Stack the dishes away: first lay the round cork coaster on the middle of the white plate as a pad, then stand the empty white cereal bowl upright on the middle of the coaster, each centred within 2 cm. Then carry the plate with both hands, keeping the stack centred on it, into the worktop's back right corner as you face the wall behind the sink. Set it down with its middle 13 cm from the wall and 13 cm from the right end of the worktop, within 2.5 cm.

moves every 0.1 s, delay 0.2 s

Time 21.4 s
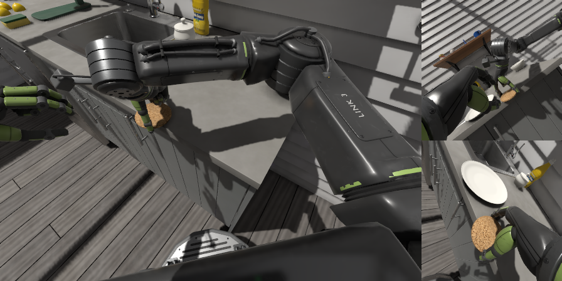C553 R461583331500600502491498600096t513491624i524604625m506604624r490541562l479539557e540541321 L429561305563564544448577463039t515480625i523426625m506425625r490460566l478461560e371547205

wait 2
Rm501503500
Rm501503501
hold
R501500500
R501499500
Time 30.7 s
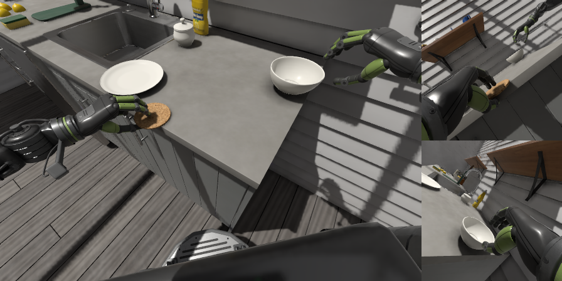C553 R575556343468576556461436566045t515517624i521577625m504578625r488578622l473580609e634553235 L455583328562564545448577462031t515476624i524430625m506430625r490460566l479461560e370564238

Rt500499500 Lt500496500i500504500m500504500
hold
Lt500496500i500504500m500504500
Lt500497500i500504500m500504500
Lt500497500i500504500m500504500
Lt500497500i500504500m500504500
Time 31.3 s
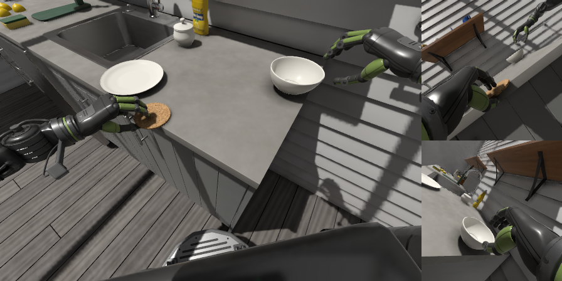C553 R575556343468576556461436566046t515517624i521577625m504578625r488578622l473580609e634553235 L455583328562564545448577463022t515472624i524435625m506435625r490460566l479461560e370564238

Lt500497500i500505500m500504500
Lt500497500i500504500m500504500
Lt500497500i500505500m500504500
Lt500501500i500505500m500499500
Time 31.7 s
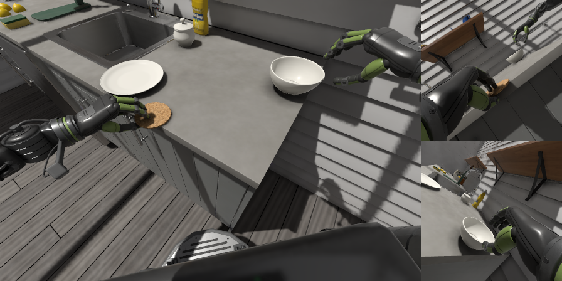C553 R575556343468576556461436566046t515517624i521577625m504578625r488578622l473580609e634553235 L455583328562564545448577463015t515469624i524440625m506440625r490460566l479461560e370564238

Lt500499500i500501500m500501500
L500500500t500494499i499501499m500503499r500500499l500500499
Lt501488497i499503498m500505498r500500497l500500497
Lt501487496i499505498m500505497l501500497
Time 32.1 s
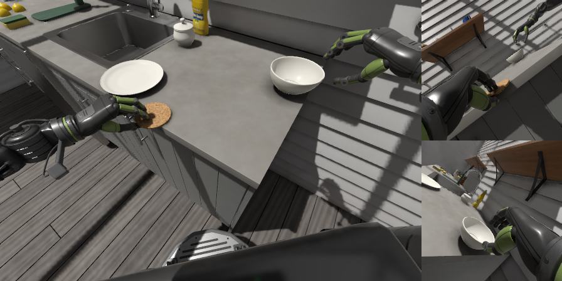C553 R575556343468576556461436566046t515517624i521577625m504578625r488578622l473580609e634553235 L455583328562564545448577463014t515470625i524441626m506440625r490460566l479461560e370564238

Lm500506497r500500497
L500499500t500491497r500500497l501499498
L500496501m499507497l501500498
L501492501t500493498m499507498r500500497l500500498
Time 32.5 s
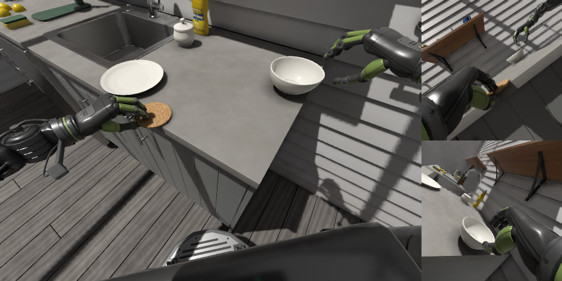C553 R575556343468576556461436566046t515517624i521577625m504578625r488578622l473580609e634553235 L455583328563564545448577463010t516466623i524442625m507440625r490460562l479460556e370564238

L501487501i499505498r500500497l500500498
L502481502
L502474504i499504499r500499497l500499498
L501470506t500494498m500502499l500499498
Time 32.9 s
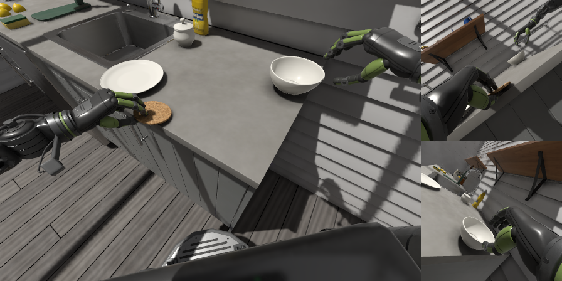C553 R575556343468576556461436566046t515517624i521577625m504578625r488578622l473580609e634553235 L456577329562564545448577463005t516464623i523444624m506444624r490460559l479460554e370560239

L498471511499499501500t500495499
L494474517499499502500i500504499m500502499r499499499l500499499
L490478525499499502500l500499499
L485486532498498502500t500495499m500503499r499499499
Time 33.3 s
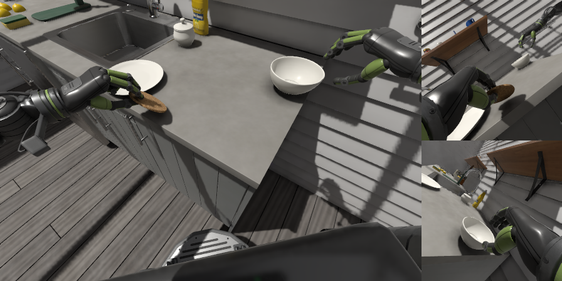C553 R575556343468576556461436566046t515517624i521577625m504578625r488578622l473580609e634553235 L455565333561565545447576461003t516462623i523444625m506444624r490459557l478459552e370553243

L481492538498497503500r500498499
L478495541498497503500m500504499
L478497542497497503500t500494499i499505499
L478498542497497504500t500494498
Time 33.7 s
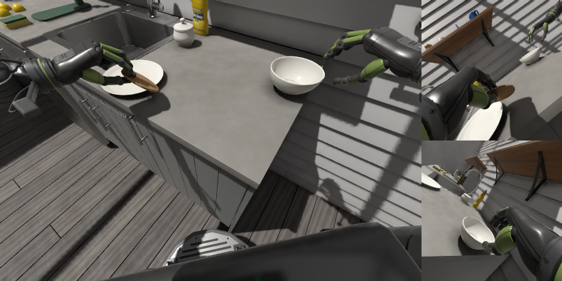C553 R575556343468577556461436566046t515517624i521577625m504578625r488578622l473580609e634553235 L448561349557569544446572457002t515462623i523445625m506445624r490457556l478458551e373548252

L480499539498498504500t500493498
L482501535499498502500t500492498i499505498m500505499
L485503528499498502500
L488504520
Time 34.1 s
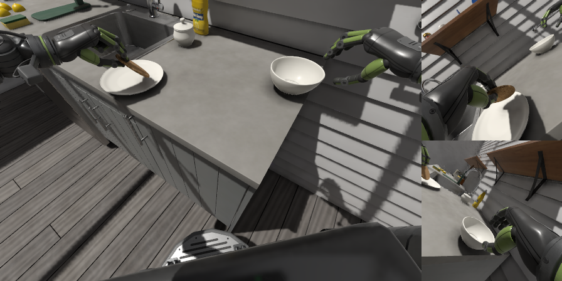C553 R575556342468577556461436566046t515517624i521577625m504578625r488578622l473580609e634553235 L439561366552573543444568453002t515462623i523446625m506445625r490457556l478458551e379546264

L492504514500499501500
L496504507
L498502503
hold
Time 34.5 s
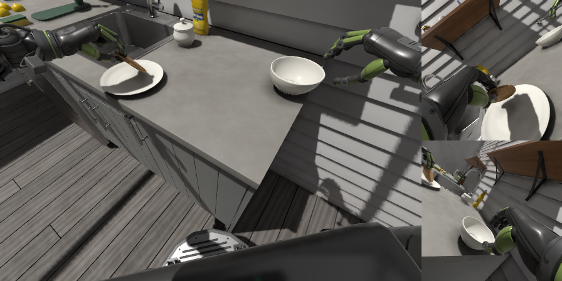C553 R575556342468577556461436566046t515517624i521577625m504578625r488578622l473580609e634553235 L435563373551575543443567452002t515463624i523446625m507445625r490457556l478458551e382547270

hold
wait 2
Li499505498m499505497
L499499498
hold
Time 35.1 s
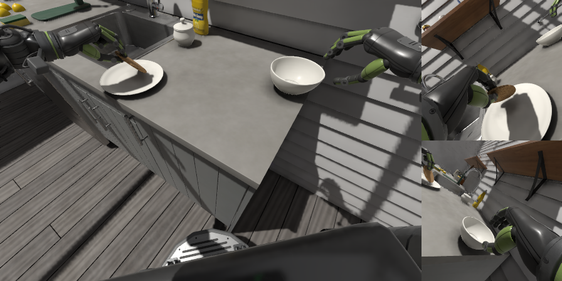C553 R575556342468577556461436566046t515517624i521577625m504578625r488578622l473580609e634553235 L435563373551574543443567452002t515463624i523446625m506446625r490457556l478458551e383547270

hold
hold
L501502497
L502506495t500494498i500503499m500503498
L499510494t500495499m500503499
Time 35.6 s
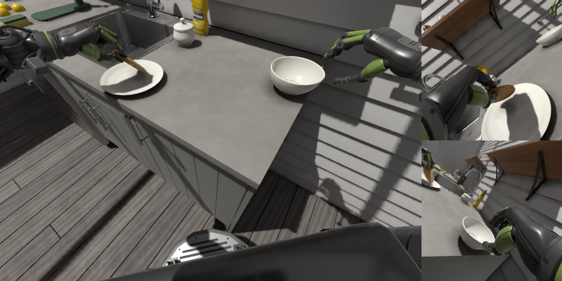C553 R575556342468577556461436566046t515517624i521577625m504578625r488578622l473580609e634553235 L435563373551574544443567452002t515463624i523446625m506446625r490457556l478458551e382547269

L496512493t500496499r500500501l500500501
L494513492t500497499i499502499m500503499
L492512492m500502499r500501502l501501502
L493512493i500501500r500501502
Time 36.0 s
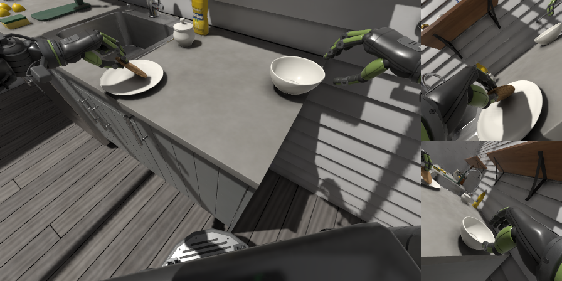C553 R575556342468577556461436566046t515517624i521577625m504578625r488578622l473580609e634553235 L434568371551574544443567452003t515464624i524446625m506446625r490457556l478458551e380550267

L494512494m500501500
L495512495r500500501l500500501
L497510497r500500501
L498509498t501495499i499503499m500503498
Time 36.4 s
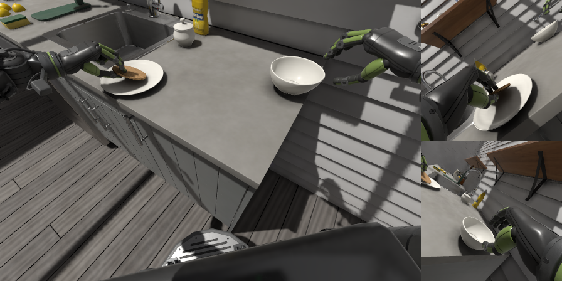C553 R575556343468577556461436566046t515517624i521577625m504578625r488578622l473580609e634553235 L432574368551574544443567452006t515465624i524445626m506445626r490458558l479459553e379553264

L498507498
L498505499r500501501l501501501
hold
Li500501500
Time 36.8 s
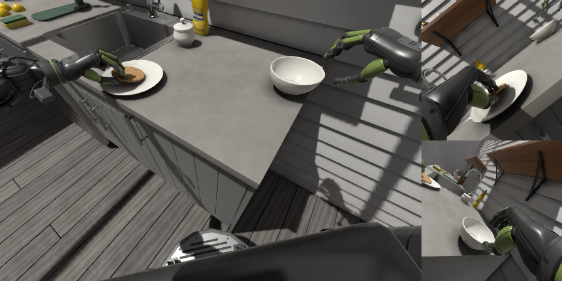C553 R575556343468577556461436566046t515517624i521577625m504578625r488578622l473580609e634553235 L431577367551574544444567452002t515463624i524446625m507446625r490458559l478459554e379555264

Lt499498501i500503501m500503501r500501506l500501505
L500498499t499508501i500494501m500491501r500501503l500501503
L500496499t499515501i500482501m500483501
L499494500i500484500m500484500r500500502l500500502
